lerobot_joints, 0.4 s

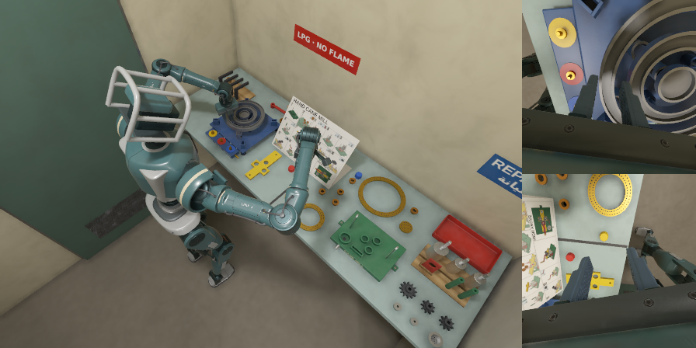R joints 118 71 -101 103 -78 103 103, 415 -379 1173, 0 0 -100, -95 -33 0, 46. L joints 99 40 -113 97 -89 74 128, 486 210 987, 3 7 -100, 95 -30 1, 30. Torso joints 482. Base. Camera -160 -760 2153, 37 41 -83, 73 -69 -2
{"right_j1.pos": 118.2, "right_j2.pos": 71.2, "right_j3.pos": -101.4, "right_j4.pos": 102.6, "right_j5.pos": -78.0, "right_j6.pos": 102.9, "right_j7.pos": 102.8, "right_grip.pos": 42, "left_j1.pos": 98.7, "left_j2.pos": 40.2, "left_j3.pos": -113.3, "left_j4.pos": 96.6, "left_j5.pos": -89.2, "left_j6.pos": 74.1, "left_j7.pos": 127.8, "left_grip.pos": 27, "t1.pos": 482.0, "forward.pos": 0.0, "left.pos": 0.0, "turn_left.pos": 0.0}

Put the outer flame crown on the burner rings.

{"right_j1.pos": 118.4, "right_j2.pos": 71.1, "right_j3.pos": -101.3, "right_j4.pos": 102.4, "right_j5.pos": -77.9, "right_j6.pos": 103.2, "right_j7.pos": 102.7, "right_grip.pos": 42, "left_j1.pos": 99.7, "left_j2.pos": 38.9, "left_j3.pos": -112.4, "left_j4.pos": 96.4, "left_j5.pos": -86.7, "left_j6.pos": 72.9, "left_j7.pos": 93.7, "left_grip.pos": 27, "t1.pos": 480.0, "forward.pos": 0.1, "left.pos": 0.1, "turn_left.pos": 0.0}
